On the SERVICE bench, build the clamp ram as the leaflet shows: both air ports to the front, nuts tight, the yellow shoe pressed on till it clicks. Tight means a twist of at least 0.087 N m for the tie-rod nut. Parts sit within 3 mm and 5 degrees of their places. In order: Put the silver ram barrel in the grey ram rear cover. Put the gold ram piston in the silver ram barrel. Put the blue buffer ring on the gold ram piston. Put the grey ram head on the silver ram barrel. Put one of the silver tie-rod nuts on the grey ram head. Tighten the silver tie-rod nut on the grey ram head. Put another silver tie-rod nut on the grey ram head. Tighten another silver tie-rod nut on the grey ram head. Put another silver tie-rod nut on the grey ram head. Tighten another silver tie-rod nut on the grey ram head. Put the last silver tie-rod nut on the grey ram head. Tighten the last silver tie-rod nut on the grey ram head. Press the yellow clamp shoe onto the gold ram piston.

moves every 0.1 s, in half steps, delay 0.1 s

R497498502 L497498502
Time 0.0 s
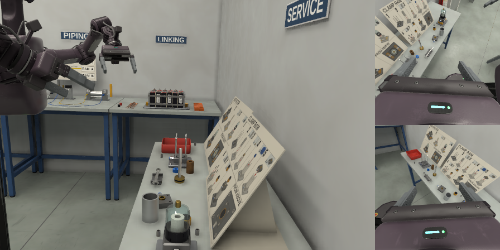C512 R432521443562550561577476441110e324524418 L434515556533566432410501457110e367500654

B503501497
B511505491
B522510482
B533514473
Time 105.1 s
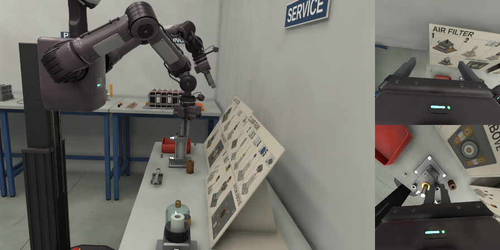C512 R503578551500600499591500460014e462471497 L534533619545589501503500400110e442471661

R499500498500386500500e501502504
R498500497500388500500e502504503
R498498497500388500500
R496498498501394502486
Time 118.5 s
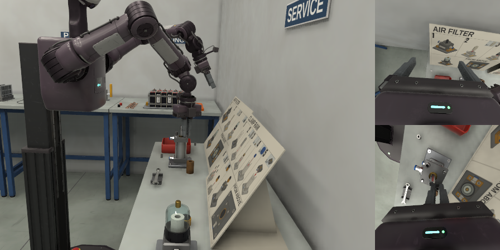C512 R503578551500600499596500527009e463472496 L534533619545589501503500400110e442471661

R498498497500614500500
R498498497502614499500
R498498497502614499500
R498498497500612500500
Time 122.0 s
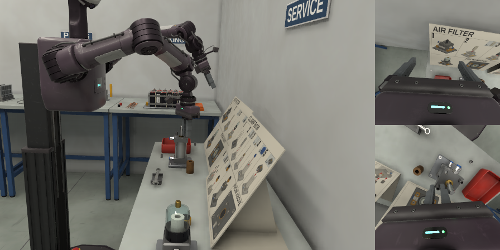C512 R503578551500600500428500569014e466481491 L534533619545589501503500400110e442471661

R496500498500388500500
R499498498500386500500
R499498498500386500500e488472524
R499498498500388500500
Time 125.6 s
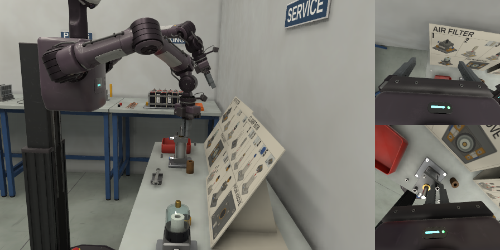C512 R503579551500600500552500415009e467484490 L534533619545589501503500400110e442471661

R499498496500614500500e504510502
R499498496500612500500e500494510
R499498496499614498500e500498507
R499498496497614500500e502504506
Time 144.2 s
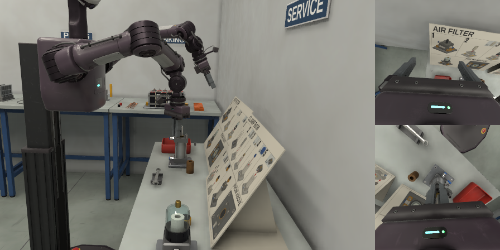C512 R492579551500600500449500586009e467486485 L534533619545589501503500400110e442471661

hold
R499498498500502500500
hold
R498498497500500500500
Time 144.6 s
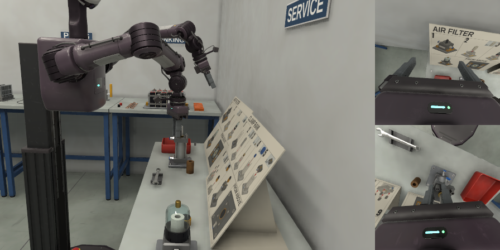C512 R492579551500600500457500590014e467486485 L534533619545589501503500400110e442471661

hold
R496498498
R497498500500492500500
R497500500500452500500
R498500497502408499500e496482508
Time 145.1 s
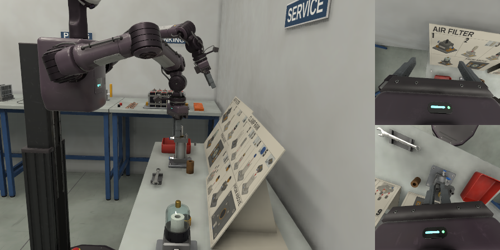C512 R492579551500600500450500587014e467486486 L534533619545589501503500400110e442471661

R498498497502390499500
R496498498500386500500e493472513
R496498498500386500500
R499498498500388500500
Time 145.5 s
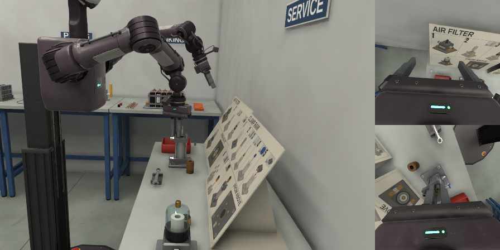C512 R492579551500600500402500521014e465479487 L534533619545589501503500400110e442471661

R499498498500388500500e491472517
R499498498502386499500
R496498501502386499500e489472518
R496498501500388500500
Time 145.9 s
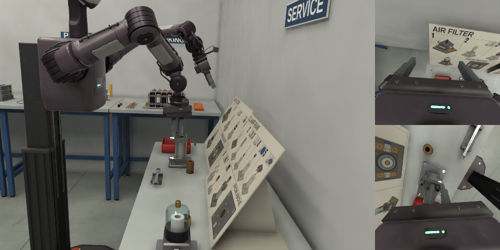C512 R492579551500600500421500439014e462473491 L534533619545589501503500400110e442471661

R497498500500386500500
R499500498502386499500e485472524
R497500500502388499500e487478520
R498498497502388499500e496492511
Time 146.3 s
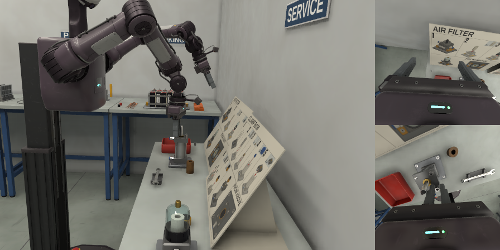C512 R492579551500600500496500400014e460467495 L534533619545589501503500400110e442471661

R498498497500388500500e501502502
R498498497500386500500e501500504
R499498498502386499500e499500506
R499498498502388499500e503504500
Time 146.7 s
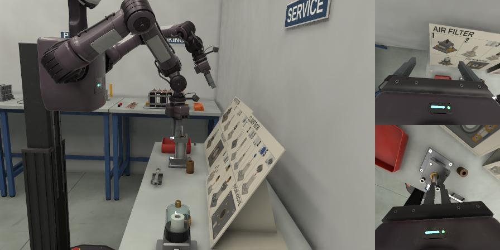C512 R492579551499600500574500433014e459466496 L534533619545589501503500400110e442471661

R496500498500388500500e504506502
R498500497500386500500e502502506
R499498498502386499500e502502503
R499498498502388499500e503504498
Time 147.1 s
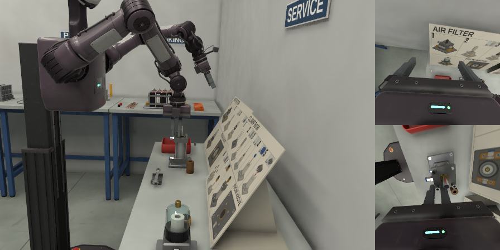C512 R492579551500600500599501514014e459466496 L534533619545589501503500400110e442471661

R496498498500388500500e501500504
R496498501500394500486
R497498500500434500500
hold
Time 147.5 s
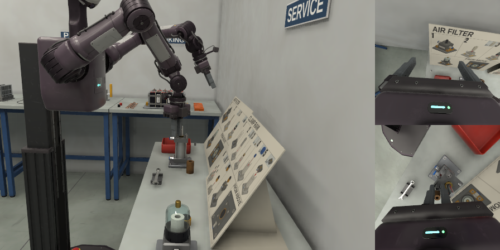C512 R492579551500600500560500580014e458465497 L534533619545589501503500400110e442471661

hold
hold
hold
hold
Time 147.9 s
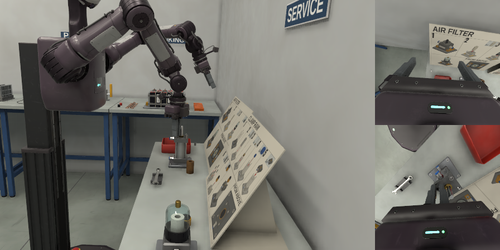C512 R492579551499600500557501582009e458465497 L534533619545589501503500400110e442471661

R497500500500548500500
R497500500500596500500
R497500500500612500500
R499500498500614500500
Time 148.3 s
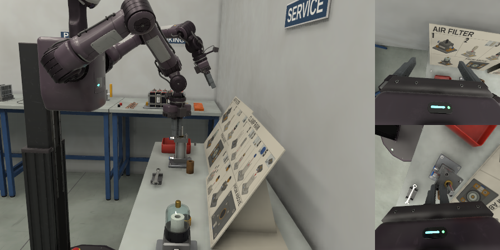C512 R492579551499600500593501538009e461469494 L534533619545589501503500400110e442471661

R499500498500614500500
R499500498500614500500e513530485
R499500498500612500500
R499500498500612500500
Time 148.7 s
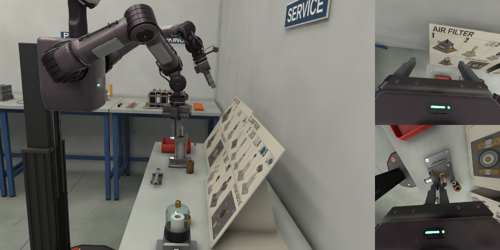C512 R492579551499600500589500454009e463475490 L534533619545589501503500400110e442471661

R499498498500614500500
R499498498500614500500
R499498498500612500500e510526493
R499498498500612500500
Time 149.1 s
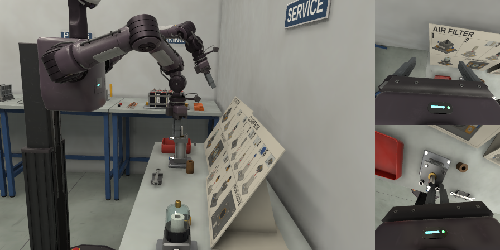C512 R492579551500600500521500402009e466482486 L534533619545589501503500400110e442471661

R499498498500614500500e505516496
R499498498500614500500e501504502
R499498498500612500500e501500504
R499498498500612500500e501500504
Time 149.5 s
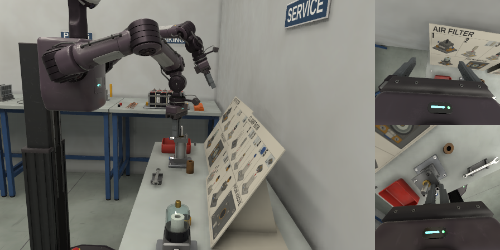C512 R492579551500600500439500421009e466484486 L534533619545589501503500400110e442471661

R499498498500614500500e501500504
R499498498500614500500e501500504
R499498498500612500500e501502504
R498498497500612500500e501502504
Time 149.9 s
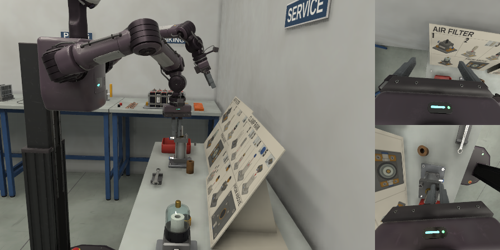C512 R492579551500600500400500496009e466484486 L534533619545589501503500400110e442471661

R498498497501614502500e503508500
R498498497501614502500e501502502
R498498497500612500500
R498498497500604500510e501500504
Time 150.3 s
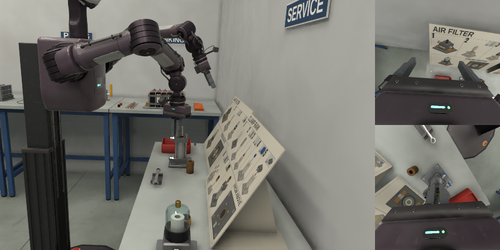C512 R492579551500600500433500574009e467485485 L534533619545589501503500400110e442471661

R498498497501566502505
Re499494506
hold
R499498498500492500500
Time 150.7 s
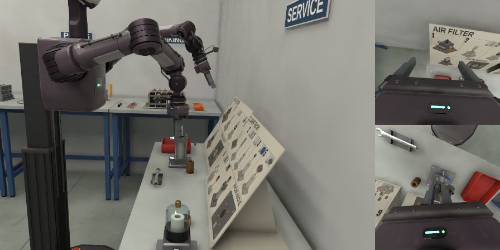C512 R492579551500600500457500590014e466483486 L534533619545589501503500400110e442471661

R497500500500452500500
R497500500500408500500
R496498498500390500500e491472514
R496498498502386499500
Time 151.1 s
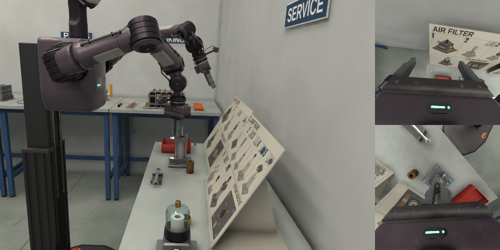C512 R492579551499600500414500552014e465480488 L534533619545589501503500400110e442471661

R498498497502386499500
R498498497500388500500e491472517
R499498498500388500500
R499498498502386499500e489472521
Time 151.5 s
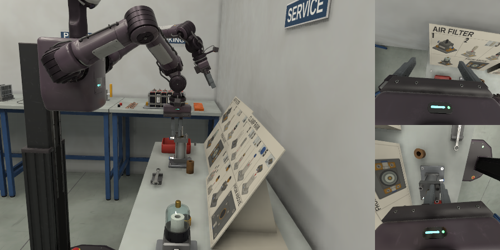C512 R492579551499600500405499468014e463473491 L534533619545589501503500400110e442471661

R496500501502386499500
R497498500500388497500
R499498498500388500500
R498498497500388500500e494488515
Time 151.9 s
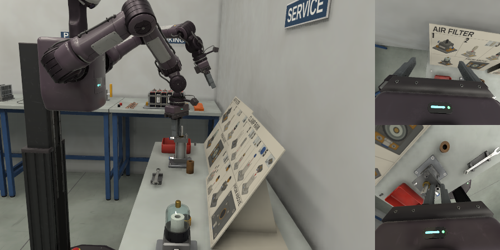C512 R492579551499600500464499407013e460467495 L534533619545589501503500400110e442471661

R497498500502386499500e499498506
R499498498502386499500e501502502
R498498497500388500500e501502504
R498500497500388500500e503504500
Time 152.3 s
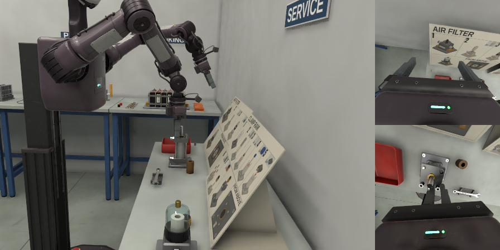C512 R492579551499600500548500412014e459467496 L534533619545589501503500400110e442471661

R499500498502386499500e503506500
R499498498502386499500e501500504
R498498497500388500500e501500504
R498498497500388500500e501502504
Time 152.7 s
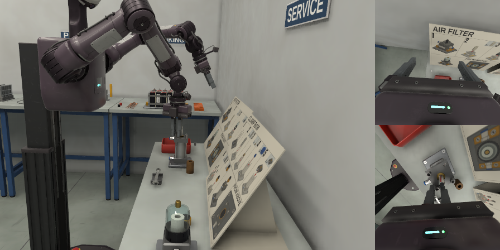C512 R492579551500600500598500481014e459466496 L534533619545589501503500400110e442471661

R496500498500386500500e501502504
R498498497502386499500e504504502
R499498498502386499500e504506499
R497500500500394500486e504504505
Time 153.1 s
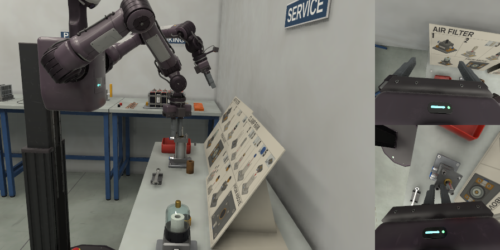C512 R492579551500600500577500563014e459466495 L534533619545589501503500400110e442471661

R496500498500436500500
R498498497500480500500
R499498498500498500500
R499498498
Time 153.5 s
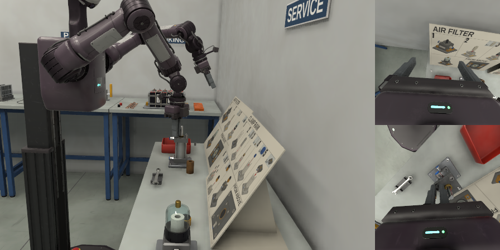C512 R492579551500600500557500582009e459466496 L534533619545589501503500400110e442471661

hold
R499498498500508500500
R499498498500548500500
R499498498500592500500
R499498498500610500500
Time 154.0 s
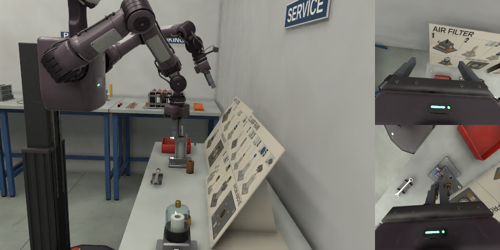C512 R492579551500600500576500565009e461469494 L534533619545589501503500400110e442471661

R499498498500612500500
R499498498500612500500
R499498498500612500500
R499498498500614500500
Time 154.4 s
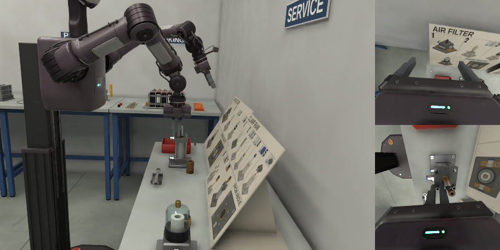C512 R492579551500600500599500485009e464476489 L534533619545589501503500400110e442471661

R499498498500614500500e510526490
R499498498500614500500
R499498498500612500500
R499498498500612500500
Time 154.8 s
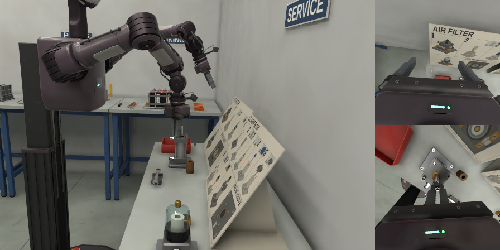C512 R492579551500600500551500414009e466482487 L534533619545589501503500400110e442471661

R499498498500612500500e505518496
R499498498500614500500e501502502
R499498498500614500500e501502502
R499498498500612500500e500498503
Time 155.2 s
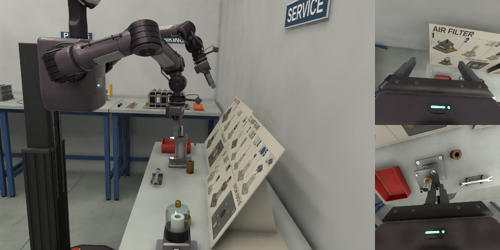C512 R492579551500600500467500406009e466485486 L534533619545589501503500400110e442471661

R499498498500612500500e500500503
R499498498500612500500e501500504
R499498498500614500500e501500502
R499498498500614500500e501498504
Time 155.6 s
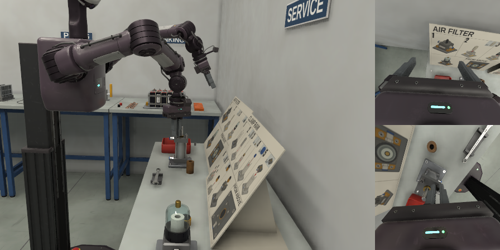C512 R492579551500600500407500464009e466484485 L534533619545589501503500400110e442471661

R499498498500612500500e501502504
R499498498500612500500e501500504
R499498498500614500500e501500504
R499498498500612500500e501498504
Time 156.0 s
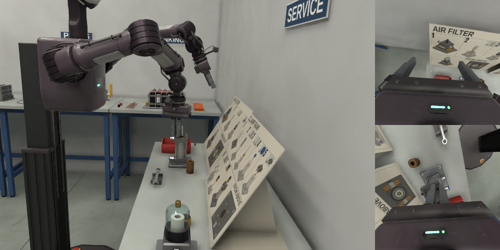C512 R492579551500600500413500549009e466484486 L534533619545589501503500400110e442471661

R499496498500604500500
R499496498500564500500
R499496498500522500500
hold
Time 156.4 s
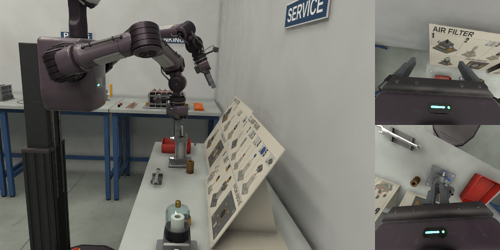C512 R492579551500600500456500590009e467486485 L534533619545589501503500400110e442471661

hold
R499496498500500500510
R499496498500500500505
hold
